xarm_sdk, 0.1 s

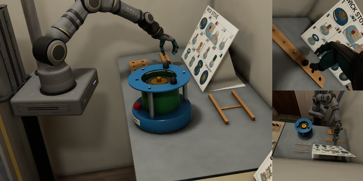R 481 431 83, 0 0 -100, 94 34 0, 35, tips 13 16 104, 20 63 105, 5 63 105. Base. Camera 609 -1187 734, -17 87 -46, 99 14 -10
arm.set_servo_cartesian([481.4, 431.3, 82.6, 180.0, 0.0, 109.6])
arm.set_gripper_position(364)
arm.move_thumb(12.6, 15.8, 104.2)
arm.move_index(20.1, 62.8, 105.4)
arm.move_middle(5.1, 63.2, 105.3)
base.move(0.0, 0.0, 0.0)

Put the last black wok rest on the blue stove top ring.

arm.set_servo_cartesian([481.7, 432.1, 80.2, 180.0, 0.1, 110.0])
arm.set_gripper_position(366)
arm.move_thumb(12.7, 15.6, 104.2)
base.move(-0.2, 0.1, 0.0)
